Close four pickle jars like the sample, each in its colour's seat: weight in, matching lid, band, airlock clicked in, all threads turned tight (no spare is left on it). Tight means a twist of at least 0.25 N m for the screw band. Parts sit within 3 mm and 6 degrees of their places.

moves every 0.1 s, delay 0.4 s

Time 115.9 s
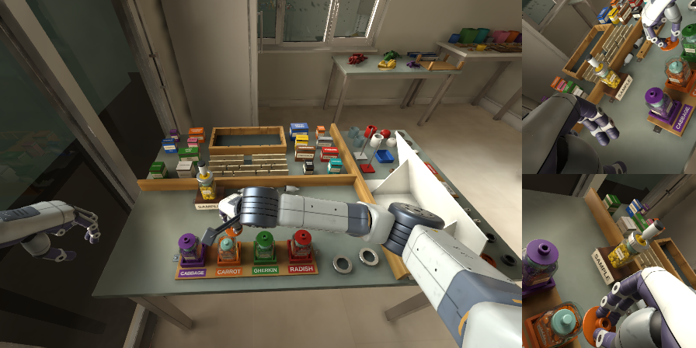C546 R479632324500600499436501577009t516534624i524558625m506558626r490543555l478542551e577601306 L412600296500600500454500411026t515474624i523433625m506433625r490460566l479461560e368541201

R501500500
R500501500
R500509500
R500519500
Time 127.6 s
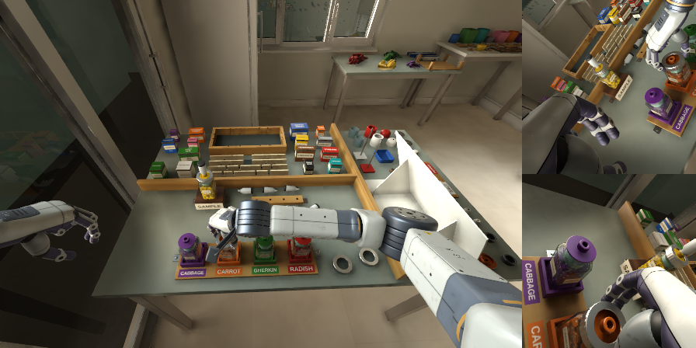C546 R475644322499600499431500572051t515513624i524578625m506579625r490543556l478542551e578602304 L412600296500600500454500411026t515474624i523433625m506433625r490460566l479461560e367542201

R501500500500520499500t500499500i500501500m500501500
R501500499500508499500t500498500i500503500m500503500
Rt500496500i500504500m500504500
Rt500491500i500510500m500509500r500499502l500499501
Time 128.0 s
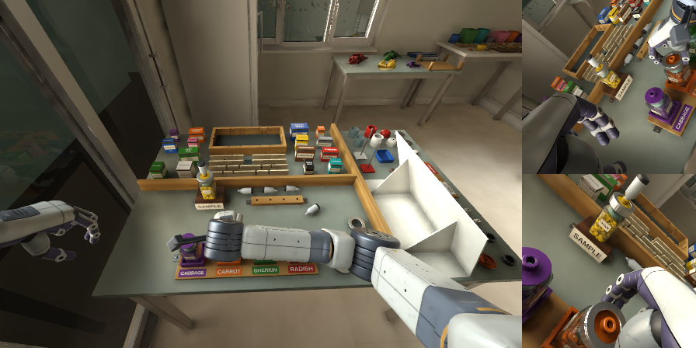C546 R476644323499600500491500600051t515513624i524578625m506579625r490543556l478542551e562613298 L412600296500600500454500411026t515474624i523433625m506433625r490460566l479461560e368542201

Rt500494500i500510500m500509500r500498506l501498505
Rt500497500i500505500m500504500r500499504l500499504
R500500501500496500500t500501500i499500500m500499500r500498506l500499503
R500500501500484500500i500498500r500499505l500500502
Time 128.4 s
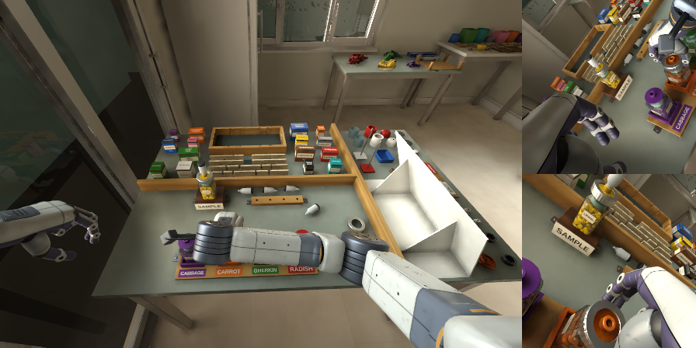C546 R476644322500600500503500600059t515509625i524582625m506583625r490543556l478542551e557615297 L412600296500600500454500411026t515474624i523433625m506433625r490460566l479461560e367541201

R500500500500469500500
R500500500500456500500t500501500i500499500l501500502e541481513
R501500499500448500500r500500501
R501500500500444501500l500500502
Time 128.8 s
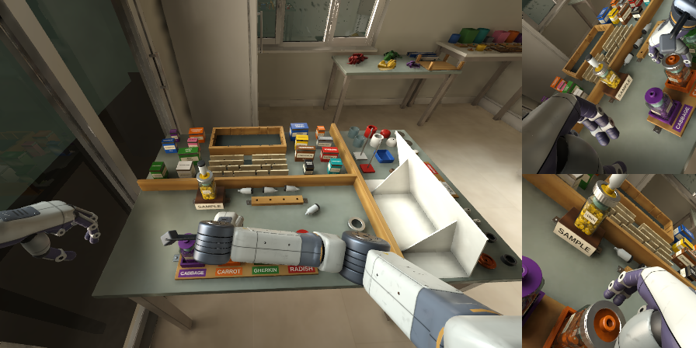C546 R476644322500600500499500600069t515505625i524589625m506589626r490541562l478540555e557615297 L412600296500600500454500411026t515474624i523433625m506433625r490460566l479461560e368541201

R500500499499444501500l500500502
R500500500499446501500e524463519
R500500500500448501500
R500499501500451501500
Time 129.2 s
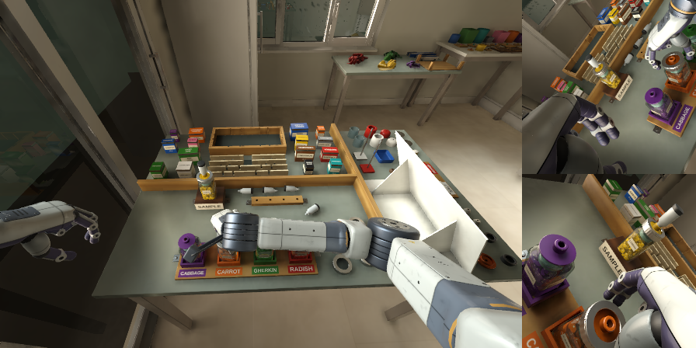C546 R475644322501600500441500581068t515505625i524588625m506588626r490541566l479540558e571608301 L412600296500600500454500411026t515474624i523433625m506433625r490460566l479461560e367541201

R500499500499453501500
R499499500499453501500
R500500500499453501500
R499500500500451500500
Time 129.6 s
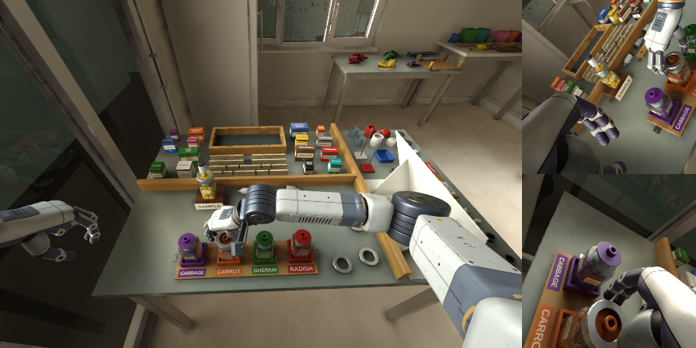C546 R476644322501600500402501520067t515506625i524588625m506588626r490541566l478540559e581594308 L412600296500600500454500411026t515474624i523433625m506433625r490460566l479461560e367541200

R499500500500448500500e458495509
R499499500500445500500
R500500500500443500500
R500500499500444500500e445488503
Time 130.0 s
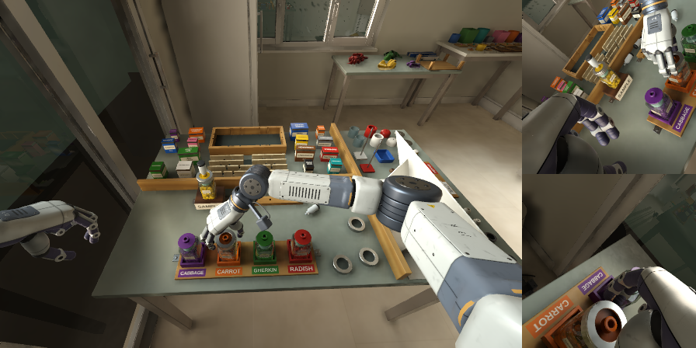C546 R476644322500600500410500456067t515506625i524588625m506588626r490541566l478540559e575588313 L412600296500600500454500411026t515474624i523433625m506433625r490460566l479461560e367541201

R501500500500444500500
R501500501500446500500t500508500i500492500m500492500
R500501500500454499500t500511500i500488500m500488500
R500501500501466499500t500511500i500489500m500489500
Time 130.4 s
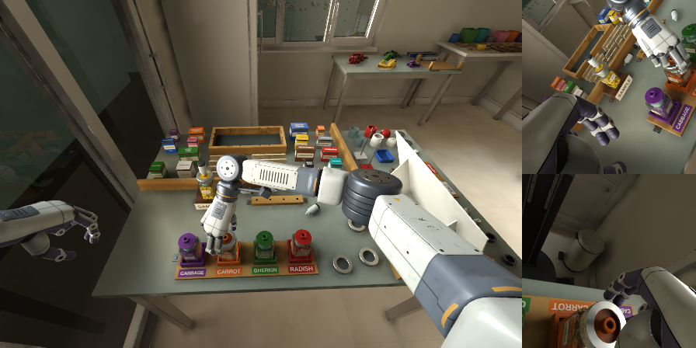C546 R476644322500600500466500406067t515506625i524588625m506588626r490541566l478540559e557586316 L412600296500600500454500411026t515474624i523433625m506433625r490460566l479461560e367542200

R501500500501481499500t500505500i499500500m500500499e486492499
R501500501t501523496i499494499m500494497r500500498l501500498
Rt503540490i498485497m500485495r500500497
R500500500500504500500t503542487i499480496m500481494l501500497
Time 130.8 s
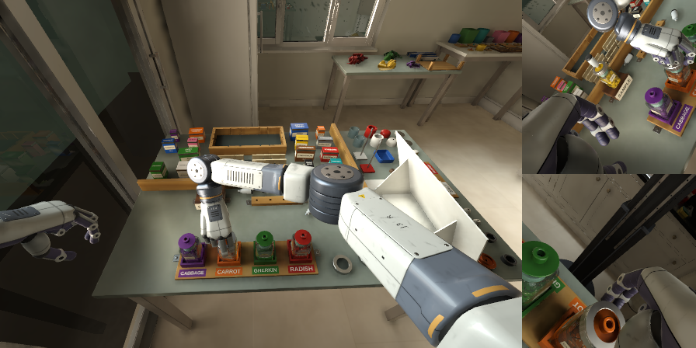C546 R476644322500600499532499405054t515511625i524580625m506580626r490541566l478540559e538581315 L412600296500600500454500411026t515474624i523433625m506433625r490460566l479461560e368541201

R500500499500516500500t504544485i498474495m500475493r500500497
R500501499500530500500t504544485r500500497l500500498
R501501500500543500500l500500498
R500501500500550500500t504542486i497477495m499478494r500500497l500500498e546511503
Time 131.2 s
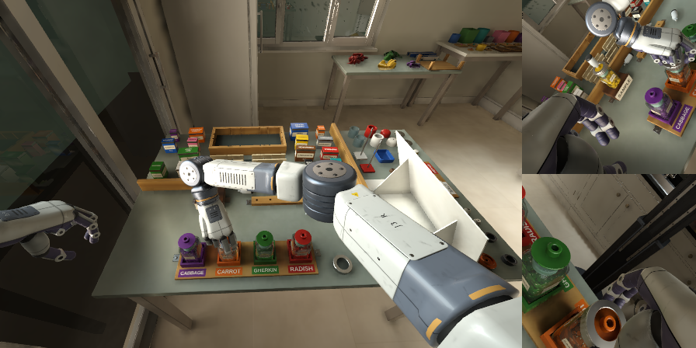C546 R476644322500600500542500409051t515515624i523580625m506581625r490540564l479540557e534579315 L412600296500600500454500411026t515474624i523433625m506433625r490460566l479461560e367541200

R500501500500554500500t503537489i498481496m499482495l500501498
R499501499500555500500t503530493i498485498m500485497r500501497l500501498
R500501500500554500500t502524495i498488498m500488497l500501498e554509496
R500501500500554501500t502521496i498489498m500490498r500501498l500501498
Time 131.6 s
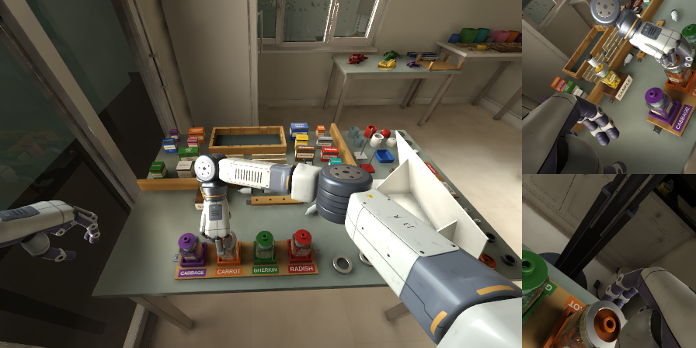C546 R476644322500600500499500400050t515514625i525579625m506579625r490540561l479540555e542582316 L412600296500600500454500411026t515474624i523433625m506433625r490460566l479461560e367542201

R500501500500552500500t502520497i498490499
R499500500500550500500t502525495i498487498m500488497r499501499
R499500500500547500500t503535492i498483497m500483496
R500501500500546500500t504543487i498479495m500480494r500502499e520505492
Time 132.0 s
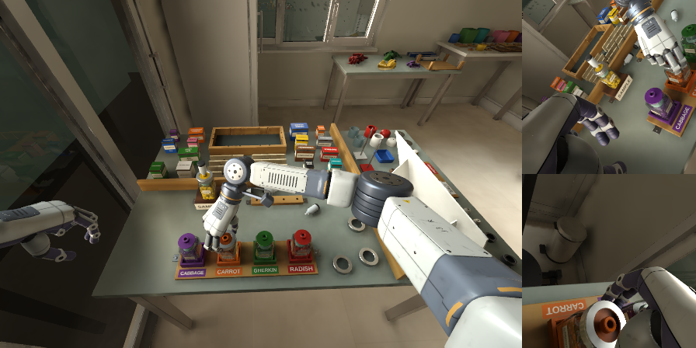C546 R476644322501600499431500428051t515513624i524579625m506580625r490541558l478541552e562587315 L412600296500600500454500411026t515474624i523433625m506433625r490460566l479461560e367541201

R500501500500544500500t505546485i498477495m500478493
R499500500500545500500i497477495
R499500500500546500500t506544486i497478496m499478494
R499501500500550499500t505541488i497480496m499480495
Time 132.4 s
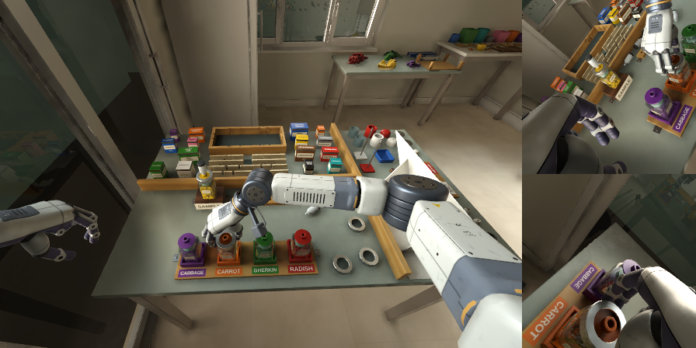C546 R476644322500600500401500487051t515513624i524579625m506579625r490542556l478542551e578587313 L412600296500600500454500411026t515474624i523433625m506433625r490460566l479461560e367541200

R499501501500553499500t505536491i497482497m499483496
R499501501500555499500t504531493i498485497m500485496
R500501501500554499500t504526495i498487498m500487497
R500501501500550499500t503524496i498488499m501489498
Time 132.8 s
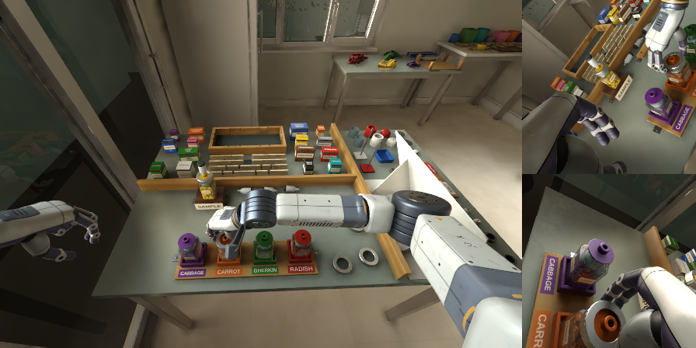C546 R475645322499600499412499547050t514514624i525578625m506579625r490543556l478542551e581594308 L412600296500600500454500411026t515474624i523433625m506433625r490460566l479461560e367541200

R500500500500541499500t502517498i499492499m500492499e460516490
R500500500500527498500t500505500i500498500m500498500
R500500500500514498500t500499500i500501500m500501500
R500500500499506499500t500497500i500503500m500503500
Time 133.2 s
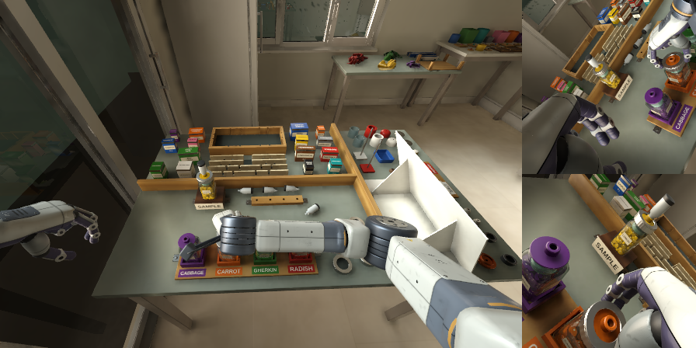C546 R475645322498600500467500594051t515513624i524579625m506579625r490543556l478542551e570608302 L412600296500600500454500411026t515474624i523433625m506433625r490460566l479461560e367542201

Rt501495500i500505500m500505500
Rt501491499i500511499m500511499r500500503l500499504
Rt500494500i500507500m500506500r500498506l500499503
Rt500498500i500503500r500498504l501498506
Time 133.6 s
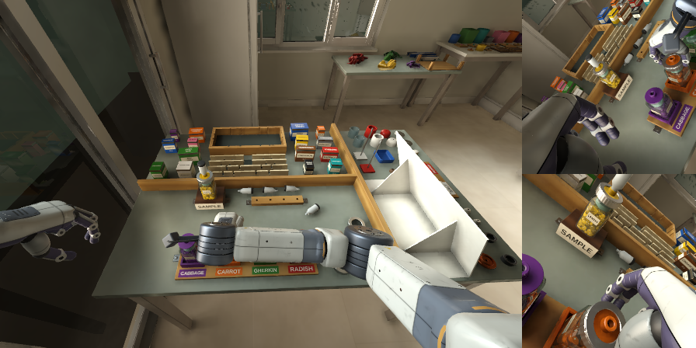C546 R476645322499600501499499600055t514511625i524580626m506581625r490543556l478542551e559612299 L412600296500600500454500411026t515474624i523433625m506433625r490460566l479461560e368541201

R500500500500491499500t500502500m501499500r500498505
R500500500500478500500r500499505l500500503
R501500500500463500500l500500502
R501500499500452500500l500500502e543477514
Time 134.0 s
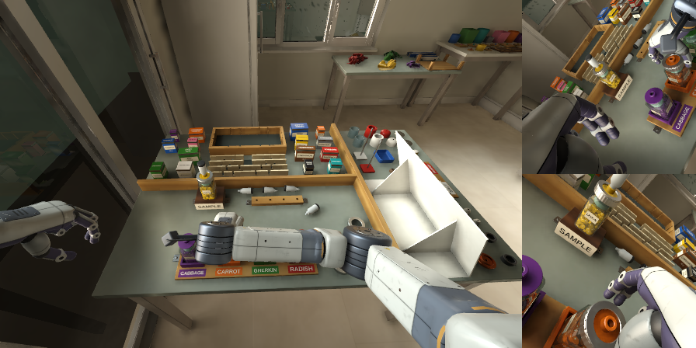C546 R475645322499600500500500600072t515503624i524589625m506589625r490542560l478540554e558613299 L412600296500600500454500411026t515474624i523433625m506433625r490460566l479461560e367541201

R501500499500446500500
R501500499500444501500
R500500500499445501500
R500500500499448501500
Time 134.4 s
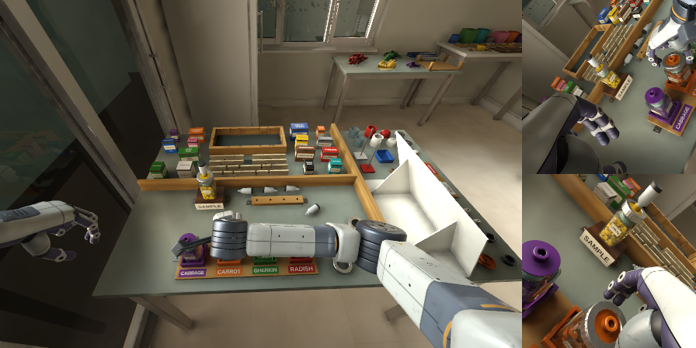C546 R475645322500600500465500594068t515505624i524588625m507588625r490540565l478540558e565610301 L412600296500600500454500411026t515474624i523433625m506433625r490460566l479461560e368541201

R500499500499452501500
R500499501500454501500e497465518
R500499501500455501500
R500499501499455501500
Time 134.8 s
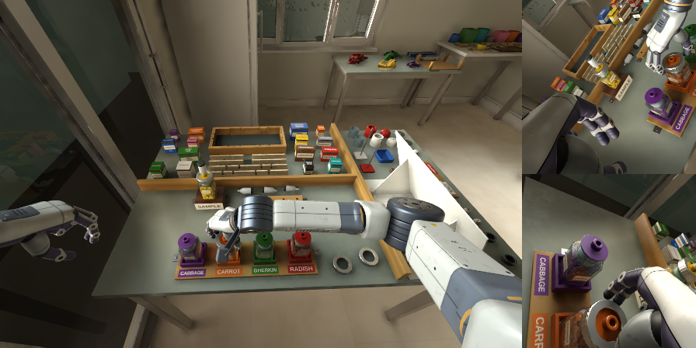C546 R475645322501600500410501544068t515506624i524588625m507588625r490541566l479539560e579598307 L412600296500600500454500411026t515474624i523433625m506433625r490460566l479461560e367542201

R500500500499453500500
R500500500500450500500
R500500499500447500500
R500500499499445500500e450495506
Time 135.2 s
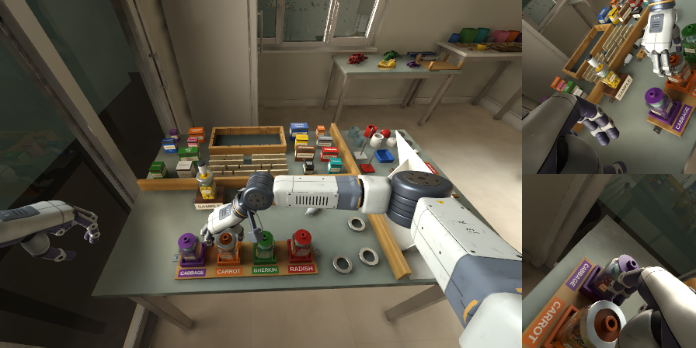C546 R476645322500600500402501482068t515506624i524588625m507588625r490541566l479539560e579585313 L412600296500600500454500411026t515474624i523433625m506433625r490460566l479461560e367541200

R499500500500444500500
R499500501500444500500
R500500501500443500500e444487498
R501500501501447500500t500512500i500489500m500489500
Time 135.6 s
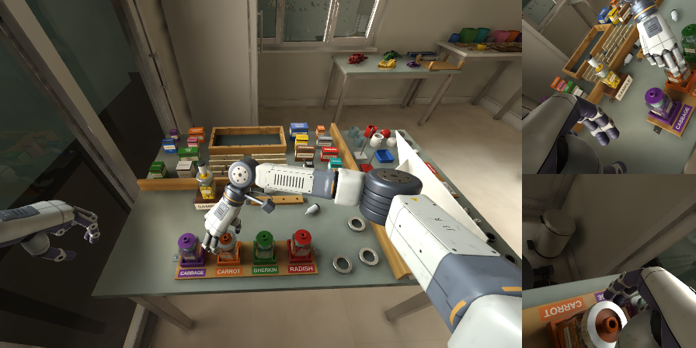C546 R476645322500600500437500422068t515506624i524588625m507588625r490541566l479539560e566585316 L412600296500600500454500411026t515474624i523433625m506433625r490460566l479461560e367541200

R501500501501457499500t500513500i500488500m500488500
R501500500501469499500t500506500i500493500m500493500
R500500500501484499500t500509500i499500500m500499500l500500499
Rt501527495i498492499m499492497r500500497l500500498
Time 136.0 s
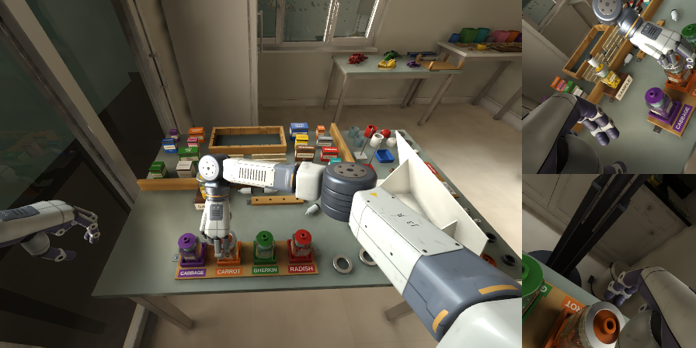C546 R476645322499600499509499400067t515506624i524588625m507588625r490541566l479539560e544582316 L412600296500600500454500411026t515474624i523433625m506433625r490460566l479461560e368542200

Rt503543488i498483497m499484495l501500497
R501500500500507500500t503543487i499481497m499481495
R500500499500520500500t503545485i499475495m500476493r500500497l501501498
R500501499500535500500m500475493l501500498e527505505
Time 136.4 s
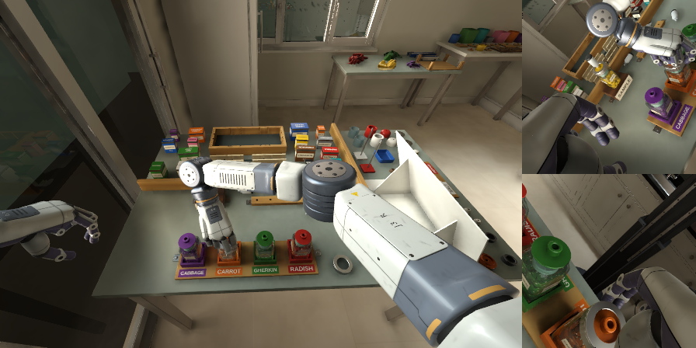C546 R476645322500600500544500410054t516512625i524581626m507581625r490541566l478539559e534579315 L412600296500600500454500411026t515474624i523433625m506433625r490460566l479461560e368542201

R500501499500547500500t504544485m500476493r500500497l500500498
R501501500500555500500t504541487i497480496m499479494r499500497l500500498
R500501500500558501500t504536490i497483497m499483496l500500498e557513501
R500501500500558501500t504530493i497487498m499486497r500501497l500501498
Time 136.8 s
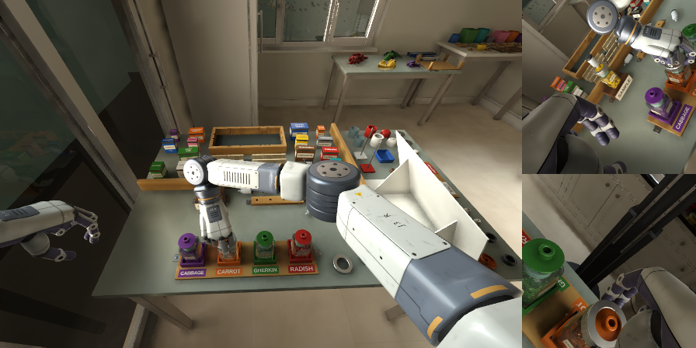C546 R476645322500600500528500404051t515515624i525580626m506581625r491541562l479540556e536580315 L412600296500600500454500411026t515474624i523433625m506433625r490460566l479461560e368541200

R500501500500558501500t503526494i498488498m500487497r500501498l500501498e557506495
R499501500500556501500t503524495i499489498m500488497
R499501500500552500500r500501499l500501499
R499500500500547500500t503530493i498485498m499485497l500501499
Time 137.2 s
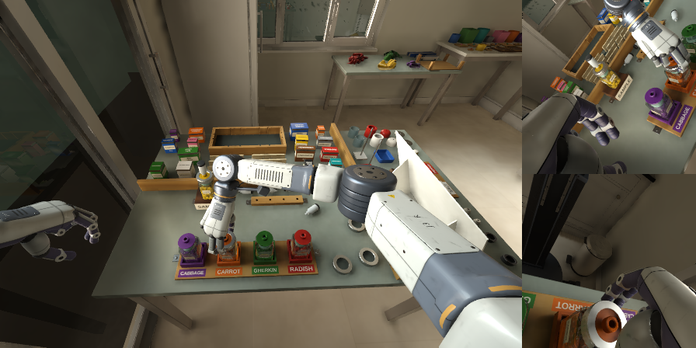C546 R476645322501600500446500416051t514514625i524579626m506580625r490540558l479540553e560584316 L412600296500600500454500411026t515474624i523433625m506433625r490460566l479461560e367541200

R499500500500546501500t504538489i498481497m499481495r500501499e524516487
R499501500500546501500t504542487i498479496m499479494r499501499e517535479
R500501500499548500500i498479496e508540477
R500501501500550499500
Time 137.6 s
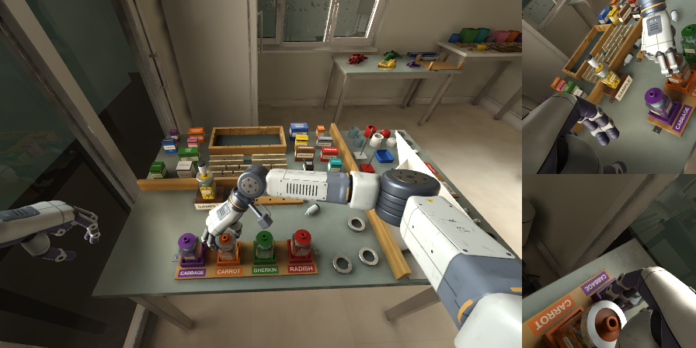C546 R476645322501600500406501466052t515514624i524580625m507581625r490542557l478541552e574585315 L412600296500600500454500411026t515474624i523433625m506433625r490460566l479461560e367542201

R499500501500553499500t505539489i497481497m500480495r500501500
R499500502500556499500t505536490i498483497m500482495
R500500502500554500500t504533492i498484498m500483496
R500500501501543500500t504531493i498486498m499485497
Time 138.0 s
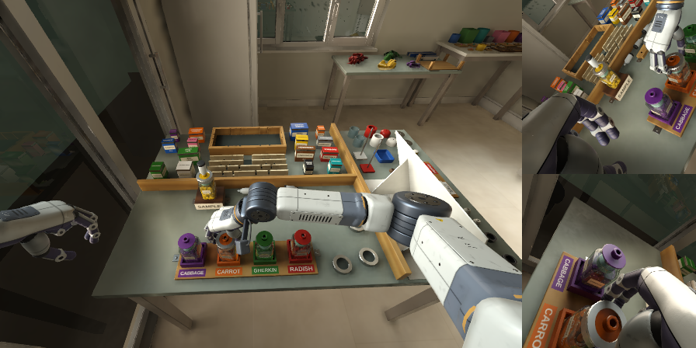C546 R475645322500600499404500529051t514514624i524579625m506580625r490542556l478542551e581594308 L412600296500600500454500411026t515474624i523433625m506433625r490460566l479461560e367542201

R500500501500529499500t505529494i498487498m499486497
R501500502500515498500t509526495i498488498
Rt511524496i498490499m499487497
R503500502500502499500t512524496i497492499
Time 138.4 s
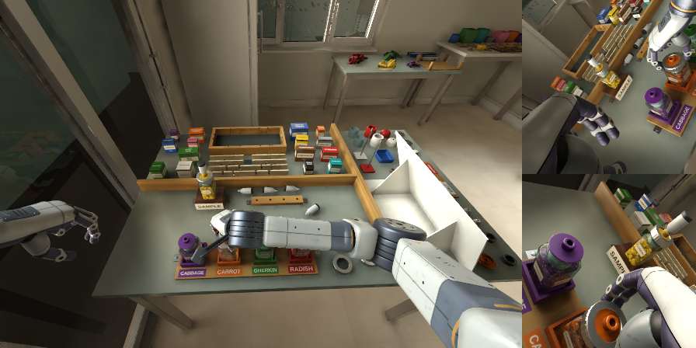C546 R475645322498600500447499585051t512514624i525579625m507581625r490543556l478542551e574608301 L412600296500600500454500411026t515474624i523433625m506433625r490460566l479461560e367541201

Rt512526496i497491499m498486497
Rt512530494i497488498m498484496
R502501501500509499500t512535491i497485497m498482495
R502501501500520499500e483506497
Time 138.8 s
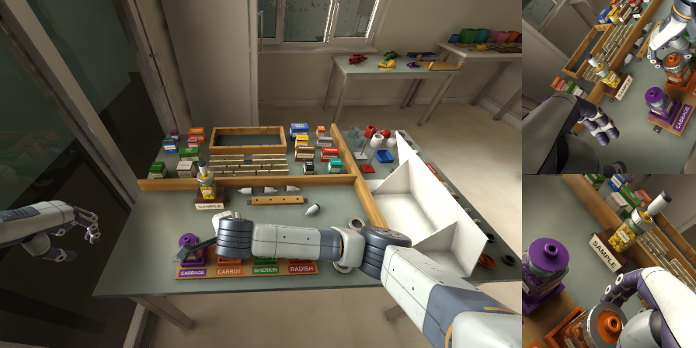C546 R475645322499600500463499593051t510514624i525578625m508581625r490543556l478542551e568612299 L412600296500600500454500411026t515474624i523433625m506433625r490460566l479461560e368541201

R502500501500527499500t512537490i497484497m498481495
R503501502499528499500t513537490m498480494
R504501502499521499500t515535490i497486497
Rt516534491m498481495
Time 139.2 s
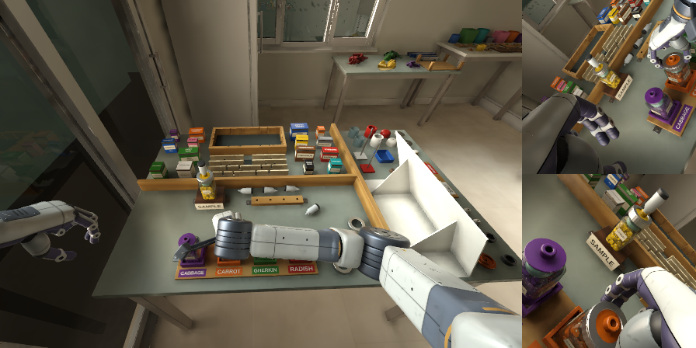C546 R475645322499600500469499595051t512514624i525578625m507581625r490543556l478542551e567613298 L412600296500600500454500411026t515474624i523433625m506433625r490460566l479461560e368541201

R505501501500497499500t508529493i496490498m499484496
R505501502500484499500t507523495i497492499m499487497
R505500501500483499500t503511499i499496500m500494499
R505500501500489499500t497500500i501500500m501501500e512493506
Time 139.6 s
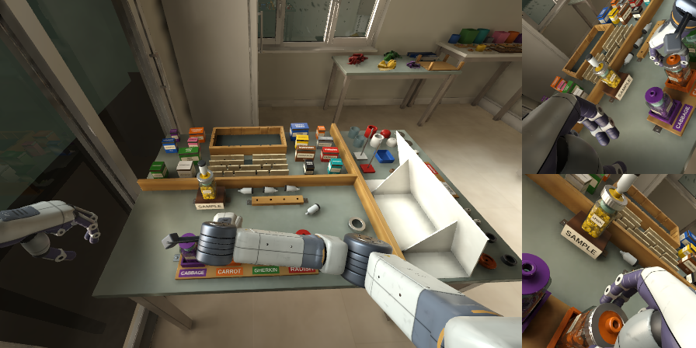C546 R475645322499600500497500600048t516515624i526576625m507581625r490543556l478542551e559616296 L412600296500600500454500411026t515474624i523433625m506433625r490460566l479461560e368542201

R503500501500495499500t494498500i501502500m501503500
Rt495496500i500504500m501505500
Rt496488499i499512500m500513500r500499502l500499501
Rt497488499i499511500m500510500r500500504l501498505
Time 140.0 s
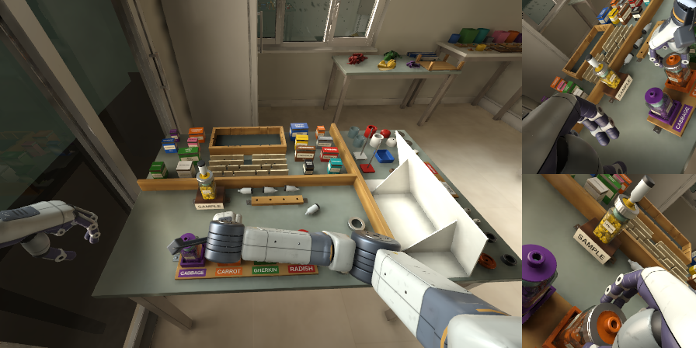C546 R475645322499600500480499598050t522515624i525577625m506581625r490543556l478542551e562614297 L412600296500600500454500411026t515474624i523433625m506433625r490460566l479461560e367541201

Ri499507500m500503500r500499504l500499503
R502497500500498500500t499499500m500497500r500497504l501499506
R508487500500492500500t500503501i499500500r500498504
R518478500500484500500t500502501i499501500m500499500r500499505l501499504
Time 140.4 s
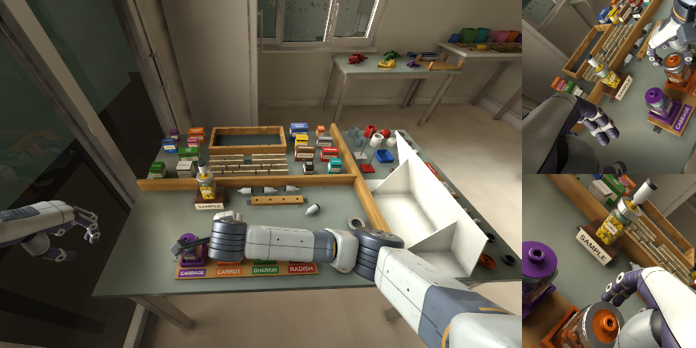C546 R476645322500600500477500597067t516506624i525586626m507591626r490543557l478541552e564613298 L412600296500600500454500411026t515474624i523433625m506433625r490460566l479461560e368541200

R535478500499472500500
R548483500499462500500
R555489500499457500500r500500501e585461492
R556492499499456500500e580455486
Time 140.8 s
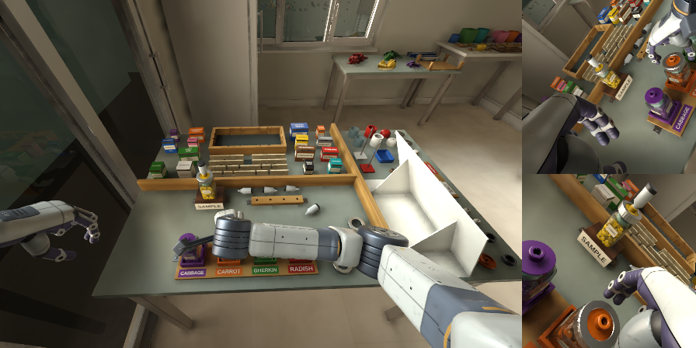C546 R478642322500600500470500595072t515503624i524590625m507590626r490540563l479540558e566612299 L412600296500600500454500411026t515474624i523433625m506433625r490460566l479461560e368542201

R555496498499457501500e569454481
R553498499499458501500e558450482
R550499500499460501500e544447487
R548499501500463501500e530456489
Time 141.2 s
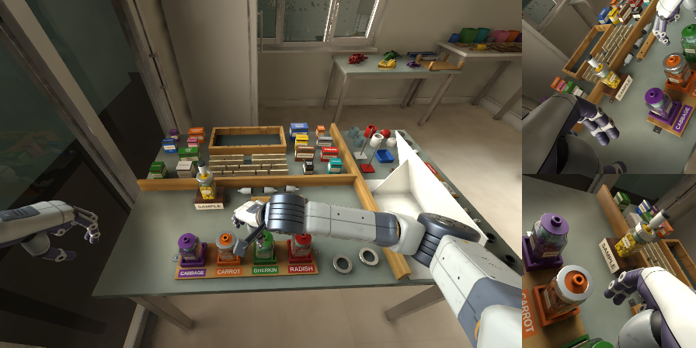C546 R496636322501600500427501568073t515503625i524591625m507590626r490540565l479539559e592601299 L412600296500600500454500411026t515474624i523433625m506433625r490460566l479461560e367542200

R548501501500464501500
R549503501499463500500
R550504500499460500500
R552506499499458500500
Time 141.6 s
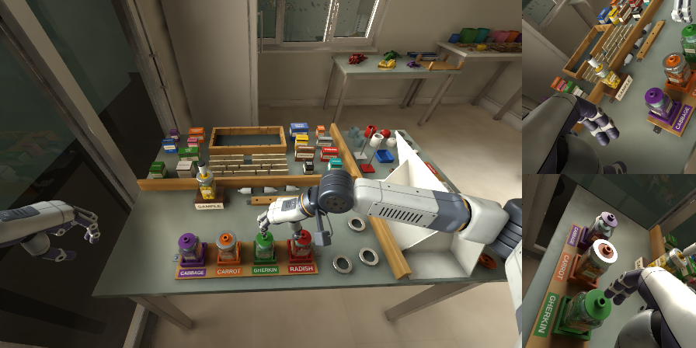C546 R517634322500600500402500517073t515503625i524591625m507590626r490540566l479539559e616581293 L412600296500600500454500411026t515474624i523433625m506433625r490460566l479461560e367542201

R554508499499457500500
R555510500499456500500
R555511500499456499500e497497505
R555513499499456499500e497497505
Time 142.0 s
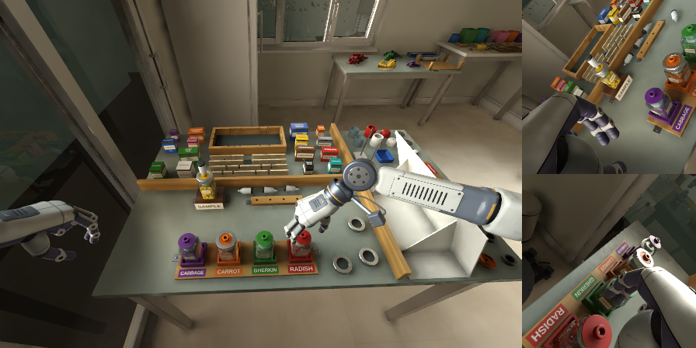C546 R537635322500600500406500466073t515503625i524591625m507590626r490540566l479539559e623574288 L412600296500600500454500411026t515474624i523433625m506433625r490460566l479461560e367541201

R555516499500456499500e497497505
R553519499500456499500
R551522500500456499500
R548527500500456498500
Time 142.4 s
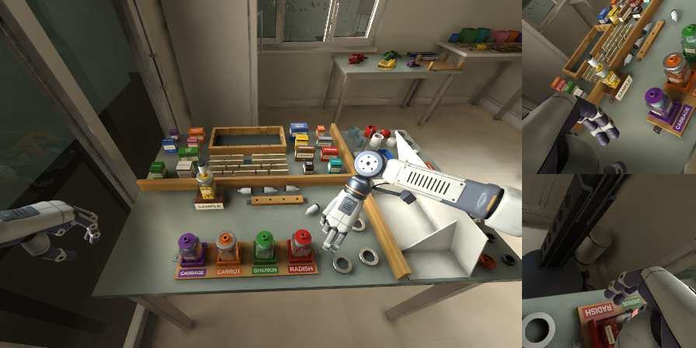C546 R558639322499600500442499418073t515503625i524591625m507590626r490540566l479539559e624574287 L412600296500600500454500411026t515474624i523433625m506433625r490460566l479461560e367542200

R541528499500461498500
R530526499500469498500
R519520499499479499500
R509511500500489499500
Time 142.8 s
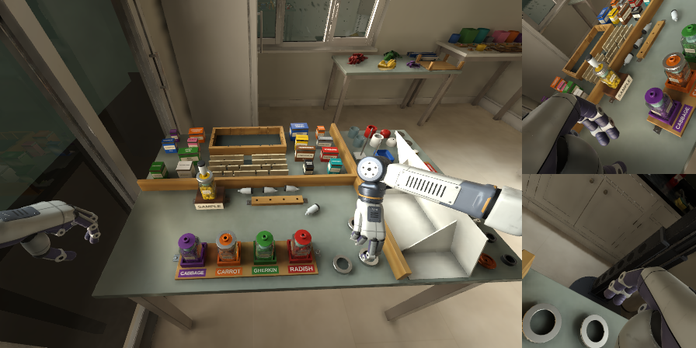C546 R579647322498600500499500400073t515503625i524591625m507590626r490540566l479539559e623574287 L412600296500600500454500411026t515474624i523433625m506433625r490460566l479461560e367541201

hold
hold
hold
R500511500
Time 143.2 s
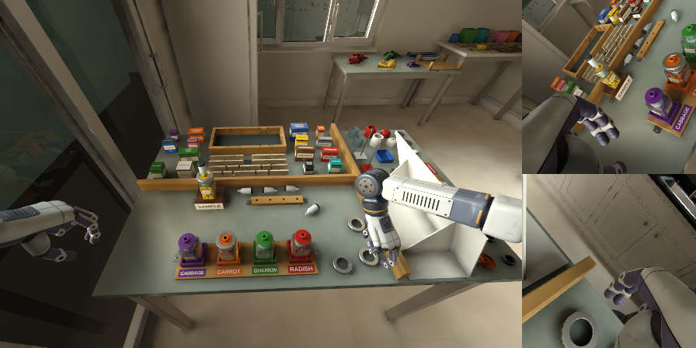C546 R590656321499600499537499407073t515503625i524591625m507590626r490540566l479539559e623576287 L412600296500600500454500411026t515474624i523433625m506433625r490460566l479461560e367541201

R500523500e493507506
R499531499
R500531500t500505500i500495500m500494500
R500526500t500511500i500489500m500488500
R501518500i500489500m500488500
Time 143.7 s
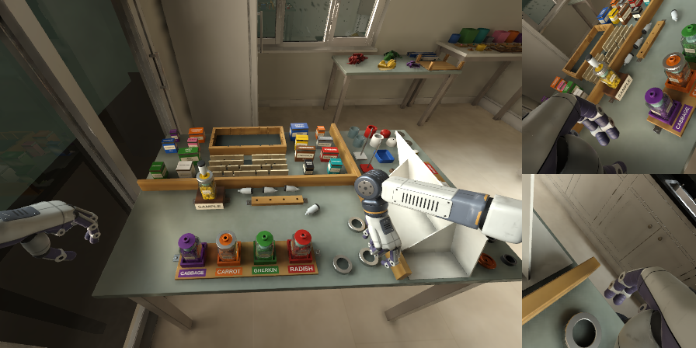C546 R591658321500600500538500408073t515503625i524591625m507590626r490540566l479539559e623576287 L412600296500600500454500411026t515474624i523433625m506433625r490460566l479461560e367541201

R500509500t500510500i500490500m500495500
Rt500497500i500495500
Rt500506500m500495499
R500501500t502525496i499489498m499487496r500500498l500500498
